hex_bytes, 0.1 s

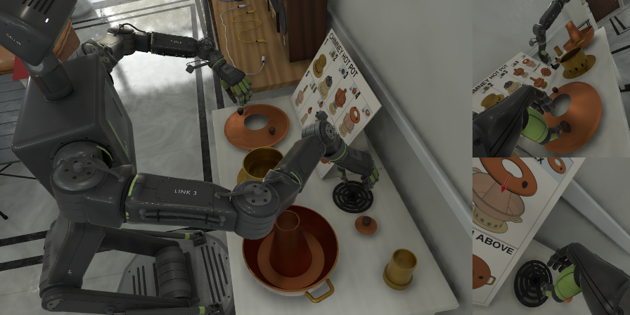R 212 821 628, 0 100 -1, 100 0 -5, 35, tips 15 22 124, 21 71 125, 4 72 125, -12 73 122, -28 75 109. L -116 818 1032, 21 95 -24, -64 32 70, 35, tips 15 -22 125, 21 -72 126, 4 -72 125, -12 -73 122, -28 -75 109. Base. Camera 1623, -11 73 67, 99 15 0

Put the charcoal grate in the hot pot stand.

7FE80581A800800800A2A800800800800800800800800800800800800800800800800800800800800800A10800800800800800800800800800800800800800800800800800800
